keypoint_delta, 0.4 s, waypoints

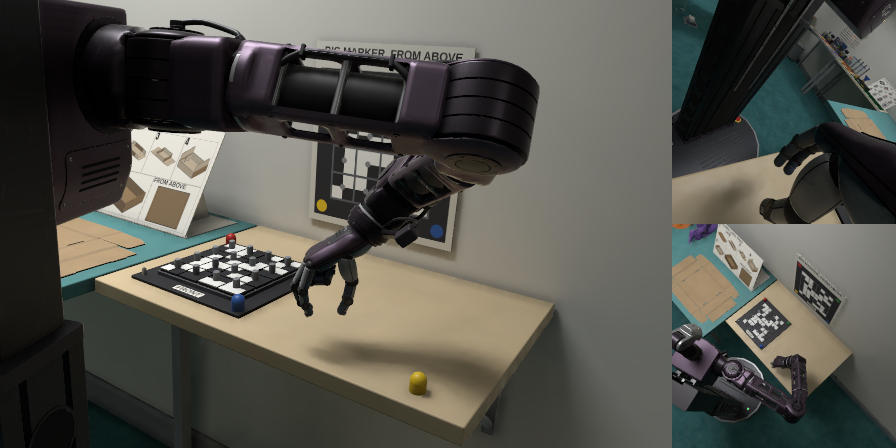R 5 337 732, -1 100 1, -100 -1 -6, 33, tips 13 16 104, 20 62 106, 5 62 105, -8 34 55, -18 32 50. Base. Camera 404, 2 28 96, 100 -6 0

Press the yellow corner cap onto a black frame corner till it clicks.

R621520406498500489508501510t500500500i500500500m500500500l500500500 B500500500
